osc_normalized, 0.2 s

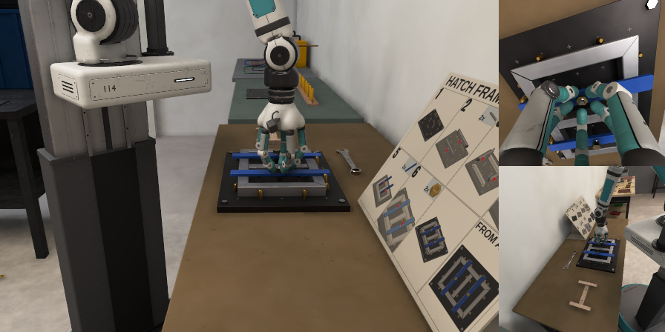R 371 256 925, 0 0 -100, -95 32 0, 29, tips 0 -22 146, 21 -7 146, 13 18 146, -13 18 147, -21 -7 147. Base. Camera 1029 -380 1255, -72 60 -34, 64 77 -1

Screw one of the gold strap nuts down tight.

[0.000, 0.000, 0.000, -0.002, 0.002, -0.037, 0.72, 0.000, 0.028, 0.000, -0.026, 0.010, -0.001, -0.010, -0.022, -0.001, 0.019, -0.026, 0.000, 0.035, 0.011, -0.001, 0.000, 0.000, 0.000]
